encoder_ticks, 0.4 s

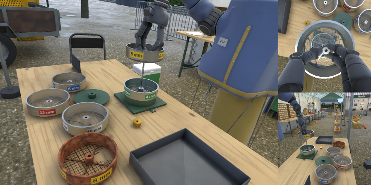R joints 133 25 -111 122 -68 18 -103, 654 -33 249, 24 2 -97, 31 -95 6, 9, tips 0 -16 175, 15 17 177, -15 14 177. Torso joints 509. Camera 1049 622 445, -45 -76 -46, -88 46 9
3564,2336,786,3437,1269,2254,876,9,0,-16,175,15,17,177,-15,14,177,509

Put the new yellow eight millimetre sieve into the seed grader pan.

3555,2323,779,3431,1261,2261,872,0,0,8,163,15,-3,168,-15,-5,169,509
